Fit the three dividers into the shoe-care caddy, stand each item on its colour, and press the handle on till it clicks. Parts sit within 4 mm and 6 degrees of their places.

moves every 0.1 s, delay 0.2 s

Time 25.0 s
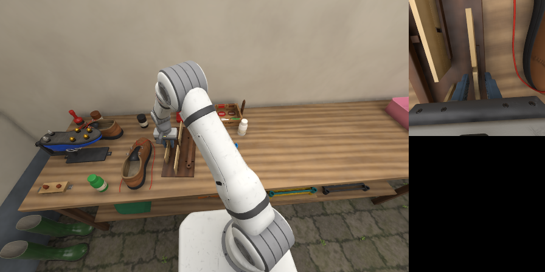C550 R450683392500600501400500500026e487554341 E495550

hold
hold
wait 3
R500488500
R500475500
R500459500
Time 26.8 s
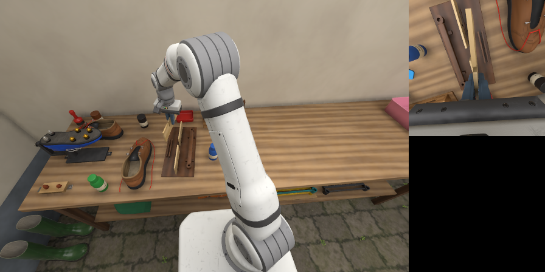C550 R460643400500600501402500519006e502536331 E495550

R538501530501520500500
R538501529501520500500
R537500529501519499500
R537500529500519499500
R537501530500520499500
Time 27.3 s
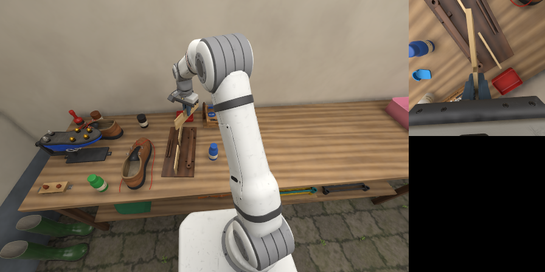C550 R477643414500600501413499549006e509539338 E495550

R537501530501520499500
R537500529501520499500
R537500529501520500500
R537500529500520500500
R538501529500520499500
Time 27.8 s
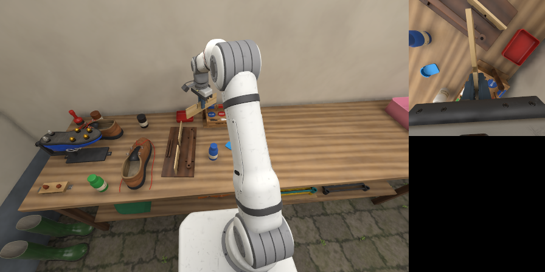C550 R497643430502600502437500578006e517545347 E495550

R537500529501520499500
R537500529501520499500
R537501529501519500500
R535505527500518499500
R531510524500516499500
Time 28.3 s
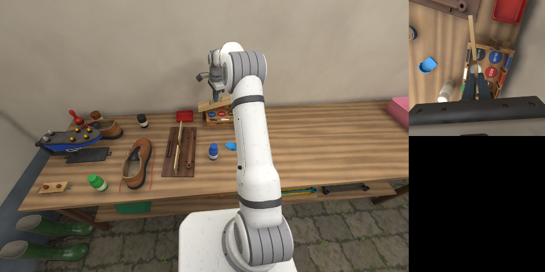C550 R516643445503600501468500595000e525554356 E495550

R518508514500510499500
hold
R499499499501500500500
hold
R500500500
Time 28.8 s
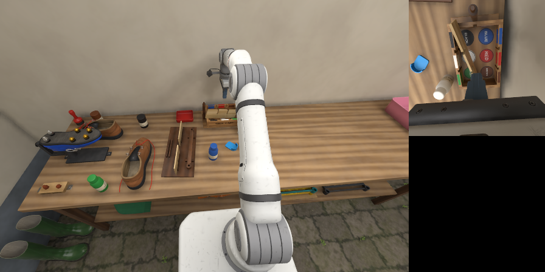C550 R528646454504600500489500599000e530565363 E495550

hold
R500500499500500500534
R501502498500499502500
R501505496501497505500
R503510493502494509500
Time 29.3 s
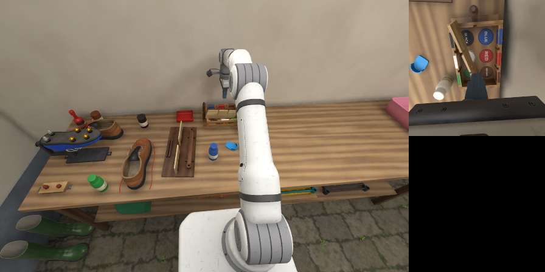C550 R528646454504600501489499599000e530564363 E495550

R504513490502492512500
R504515489501491514500
R503515489501491514500
R503514490501492513500
R503511491500493510500
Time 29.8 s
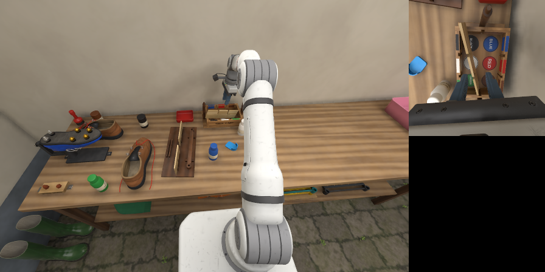C550 R529652450486599502477494597034e535561361 E495550

R502507494500496506500
R500503498500498503500
hold
hold
hold
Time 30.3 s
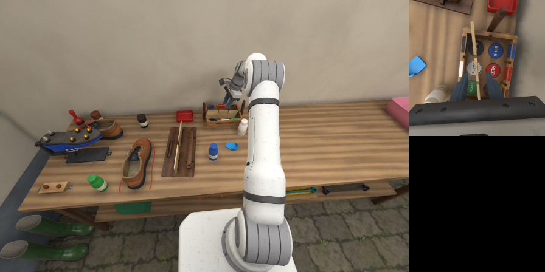C550 R530656447473596501470491595034e540561361 E495550

R498512499
R495524499
R492533499
R491533500
R491532499
R492529500
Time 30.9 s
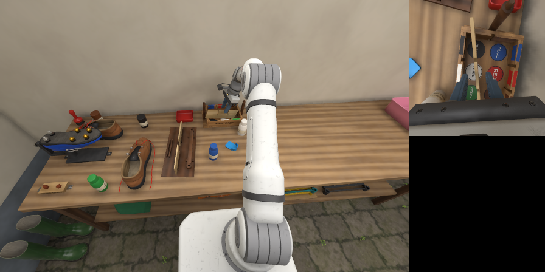C550 R528666447473596501470491595034e540565363 E495550

R495518500
hold
hold
R500499500500500500466
R500499500
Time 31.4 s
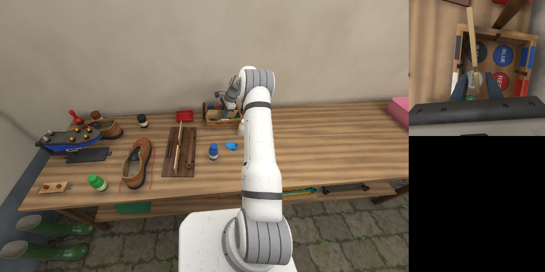C550 R525675447473596501470491595034e538571366 E495550

hold
hold
hold
hold
hold
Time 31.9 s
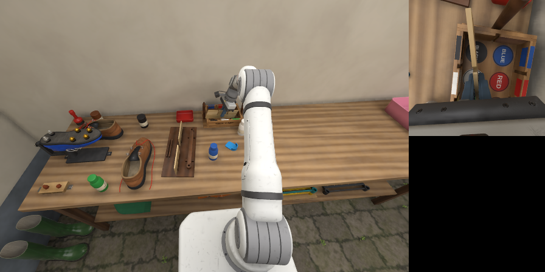C550 R525675447473596501470491595006e538570366 E495550

hold
R501493502500502496500
R503487504500504492500
R503480506501505489500
R504480506500505489500
R504483507500505489500
R503489508499506490500
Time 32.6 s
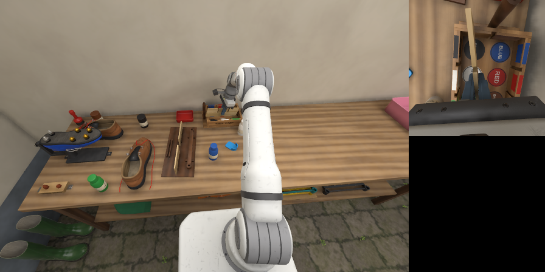C550 R526671448482598502474493596006e536568365 E495550

R503496509499507491500
R504500510499508492500
R503502510499508493500
R502502508499507494500
R502502505499504496500
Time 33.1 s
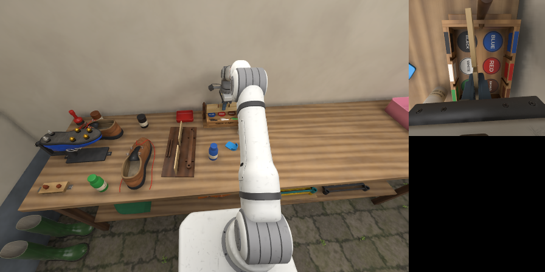C550 R528666452499600502484498599006e532570366 E495550

hold
hold
hold
R500502499
R500505499
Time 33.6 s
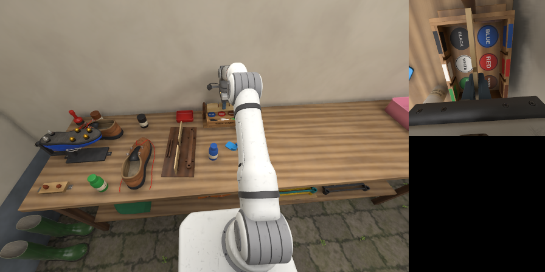C550 R528667455505600501490500600006e530574368 E495550

R500507499
R500506500
R499504500
R497502500
R497502499
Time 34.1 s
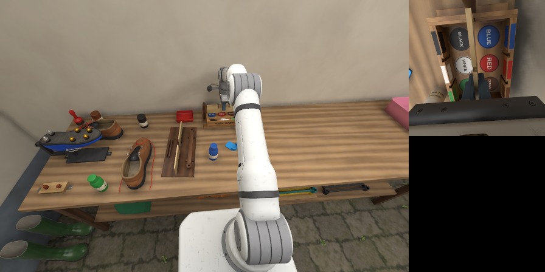C550 R528669455504600501490500599006e530575368 E495550

R498503499
R498505499
R498505500
hold
hold
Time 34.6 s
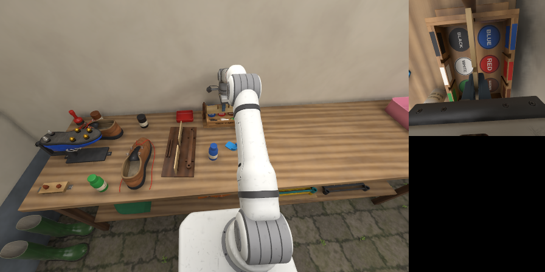C550 R528671455505600501490499600006e530575368 E495550

hold
R499503500500500502500
R500507500500500503500
R500514500500500503500
R500519500
R500519500500500501500
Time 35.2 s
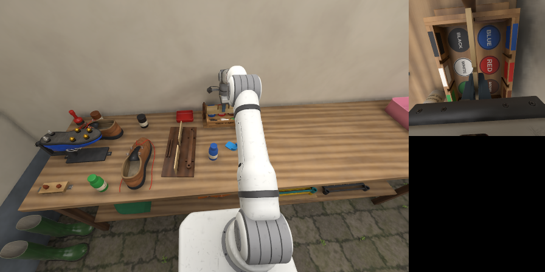C550 R528672455503600501490499599006e531576369 E495550

R500516499
R500511500
R500508500
hold
hold
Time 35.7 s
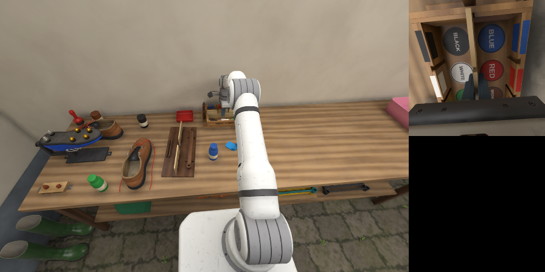C550 R528681455501600501490499599006e531581370 E495550

R500501499500500500521
hold
hold
hold
hold
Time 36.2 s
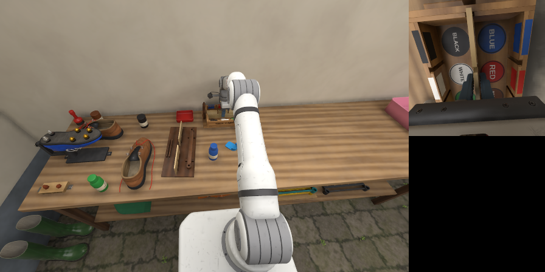C550 R528682455501600501490499600012e531581371 E495550

R500500500
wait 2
R500488500
R500475500
R500459500
R500450499
R499444499
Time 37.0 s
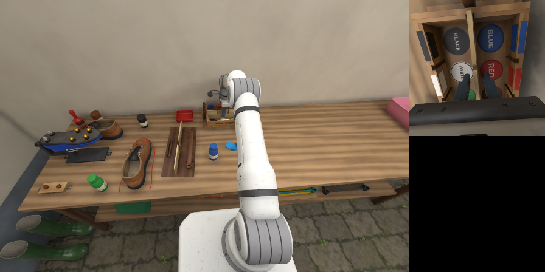C550 R528678455501600501490499600027e531579370 E495550

R497443498500498500508
R489448493499493500500
R481456487499487500500
R474472482500483500500
R471487480500481500500
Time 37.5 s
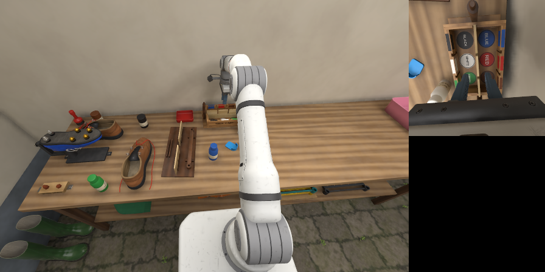C550 R527651454501600501486499599035e531566364 E495550

R470498479499480500500
R469501479499480500500
R469501479500480501500
R469501479500480501500
R470502479500480500500
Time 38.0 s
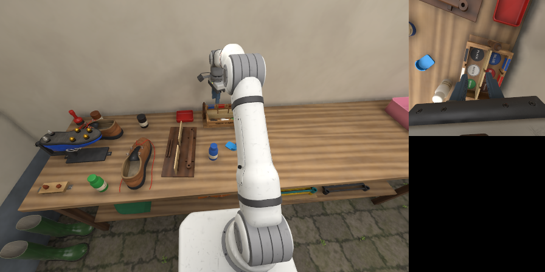C550 R513644444501600500456500590035e524555356 E495550

R470502479500480500500
R469501479500480500500
R470501479500481500500
R469501479500481500500
R469502479499480501500
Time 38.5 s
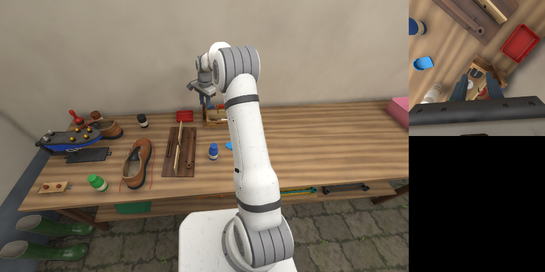C550 R497645433500600501428500569035e517548350 E495550

R470501479499480501500
R470502479500480500500
R469501479500480500500
R469501479500480500500
R470503479500480500500
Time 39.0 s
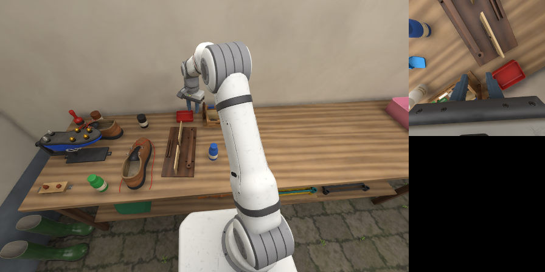C550 R482646423500600501409500541035e510545344 E495550

R471507479500481500500
R473521481499483500500
R478535485499486500500
R486541491500491500500
R494534496500496501500
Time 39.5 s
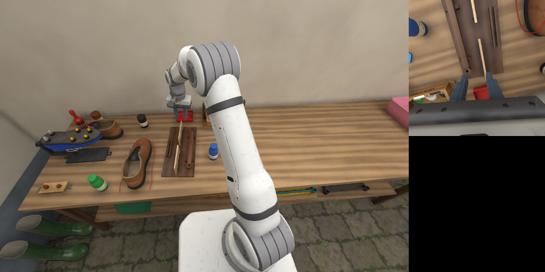C550 R467650413500600501400500508035e503543340 E495550

R499520499500499501500
R501508500
hold
hold
hold
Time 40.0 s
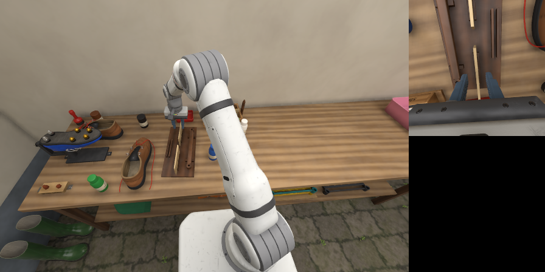C550 R464664410500600500400500500035e499549344 E495550

R500511500
R500523499
R500533499
R500534500
R500532500
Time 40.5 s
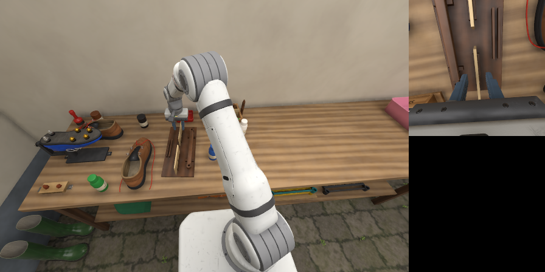C550 R464668410500600500400500500035e498551345 E495550

R500528500
R500518500
hold
hold
R500499500500500500466
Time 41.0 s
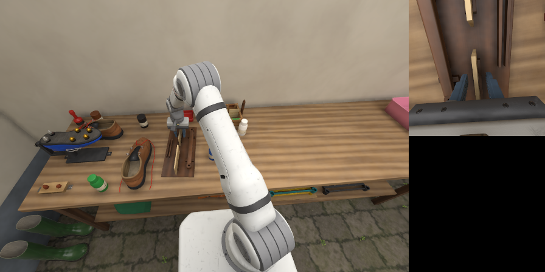C550 R464682410500600500400500500035e496559350 E495550

hold
hold
hold
hold
hold
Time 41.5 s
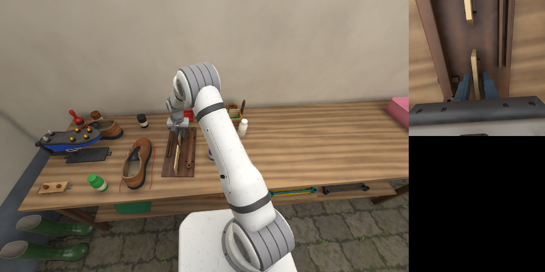C550 R464683410500600500400500500020e495559350 E495550

hold
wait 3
R500488499
R500475499
R500458500
R501450500
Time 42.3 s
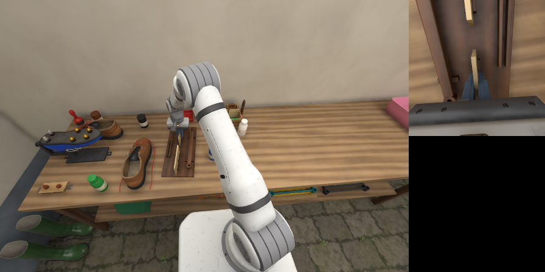C550 R464682410500600500400500500005e496558350 E495550

R502444501
R504443502
R512447508500499500500
R523454515501499500500
R535468523501498500500
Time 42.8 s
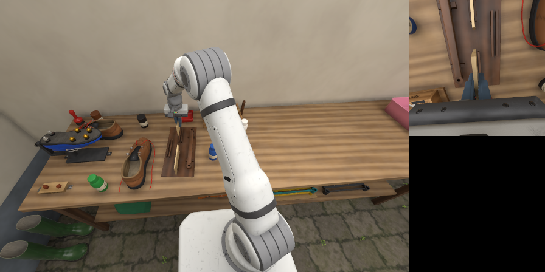C550 R464657410500600500400500500005e500546342 E495550

R542480529
R546493533501498499500
R548499534501498499500
R548501532502497500500
R548501532502497500500
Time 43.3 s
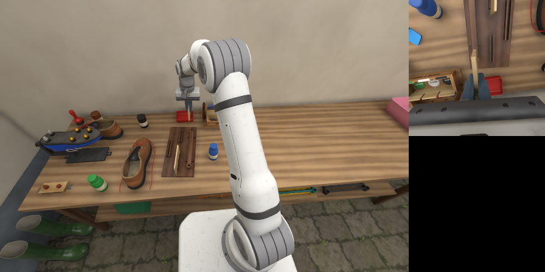C550 R481642422500600501400500497005e510543342 E495550

R548501533
R548501533501498499500
R548501533502498500500
R545503531502497500500
R535513524
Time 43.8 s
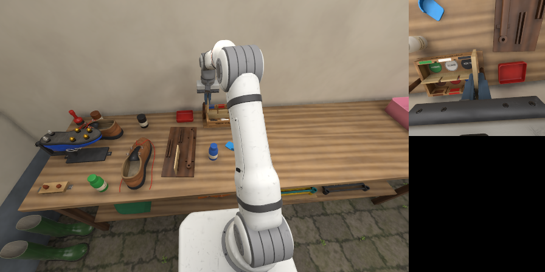C550 R503643437500600503400500493005e521549351 E495550

R522526515
R510535507
R503537502
R500534500
R499528500
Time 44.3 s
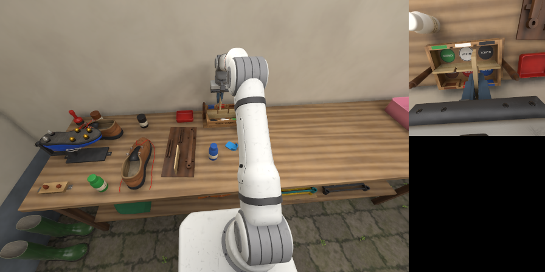C550 R520650449500600505400500490005e528559359 E495550

R500516500
hold
hold
hold
hold
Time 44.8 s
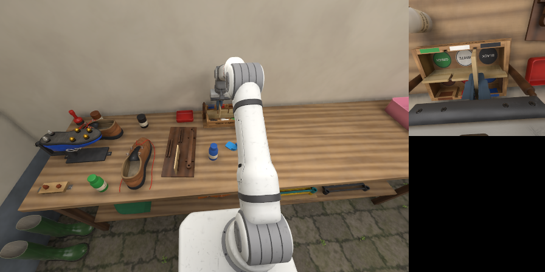C550 R520663449500600505400500490005e528564362 E495550

R499504500
R499508501
R499512501
R500513501
R500511500
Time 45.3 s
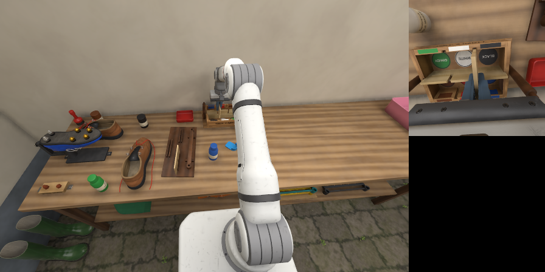C550 R520666450500600505400500490005e527565363 E495550

R500508500
R500504499
R500502497
R500501497
R500502498
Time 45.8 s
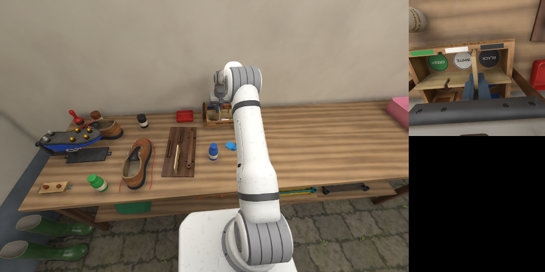C550 R520670450500600505400500490005e527567364 E495550

R500504499500500500500
R500505499
R500504499
hold
hold
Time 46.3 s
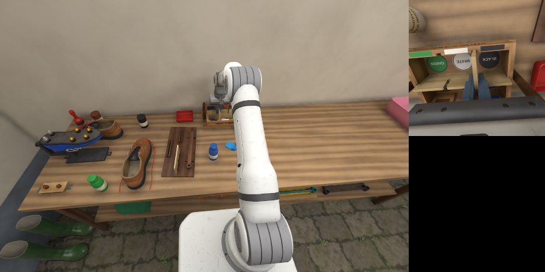C550 R520671449500600506400500490005e527567364 E495550

hold
R500502500498500500500
R501505500496500500500
R501513501496500500500
R500518501497500500500
R500519500
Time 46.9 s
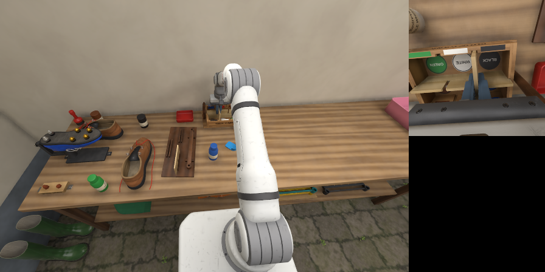C550 R520673449500600502400500490005e527570365 E495550

R500516500
R500511500
R500507500
R500503500
hold
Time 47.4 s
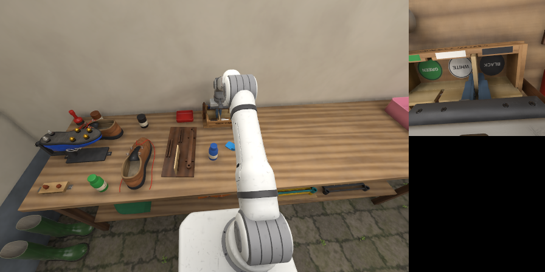C550 R520681450500600500400500490005e527576368 E495550

hold
R500500500500500500500
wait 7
R500500500500500500521
hold
hold
hold
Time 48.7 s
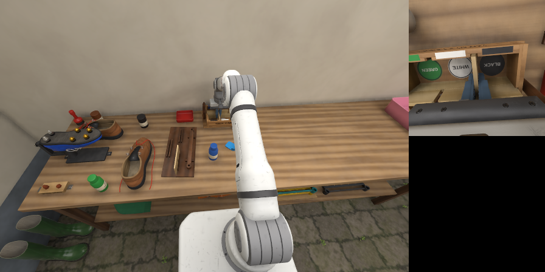C550 R520681450500600500400500490011e527576368 E495550

hold
hold
hold
hold
R500488500
R500475499
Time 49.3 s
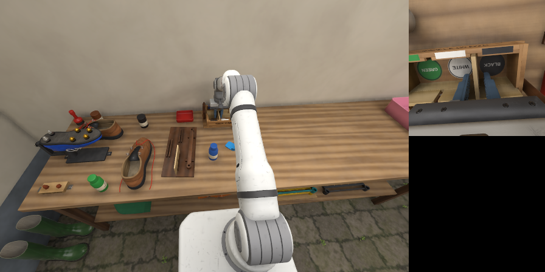C550 R520681450500600500400500490026e527577369 E495550

R500458499
R499450498
R498443497
R495443492500500500508
R487450481
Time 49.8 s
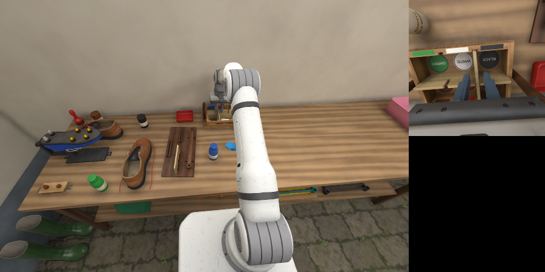C550 R520670449500600500400500490026e527569365 E495550

R479461469500501500500
R472477458
R469490452500502500500
R467499450
R466502450500502500500
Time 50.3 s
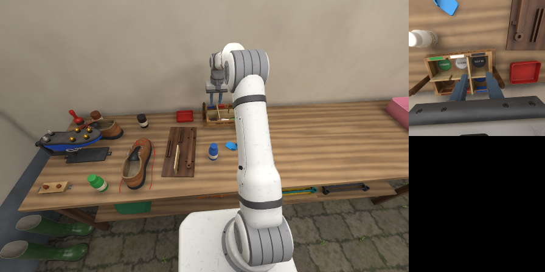C550 R513645438500600501400500491034e524550353 E495550

R467502451
R467502451499502500500
R467502451
R467503450499502500500
R467502450
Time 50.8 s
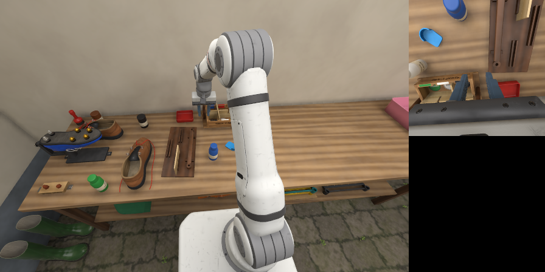C550 R496645414500600501400500494034e517536337 E495550

R467502450500501500500
R467502451500501500500
R467503451500502500500
R467504451
R468508452499502501500
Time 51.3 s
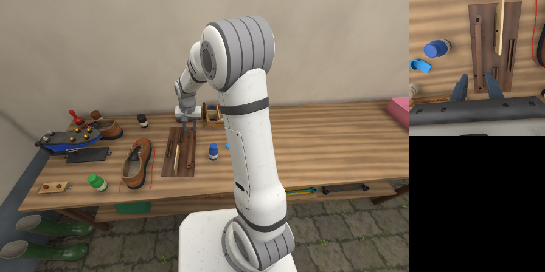C550 R480647389501600501400501496034e511528323 E495550

R472521458
R478534467500501500500
R486540480
R493535491
R499522498
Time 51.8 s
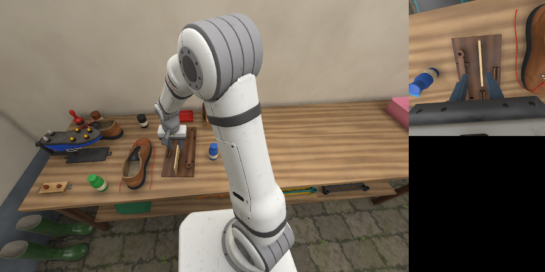C550 R466653368500600501400500499034e503527316 E495550

hold
hold
hold
hold
R500511501
